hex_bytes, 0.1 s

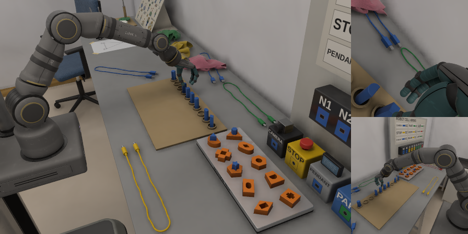R 6 555 1050, 0 100 -1, 94 0 33, 22, tips 13 22 105, 20 56 105, 5 57 105. Base. Camera 635, -4 56 82, 100 7 0

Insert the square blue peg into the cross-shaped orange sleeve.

7FA80085B80180C7F1B96800800800800800800800800800800800800
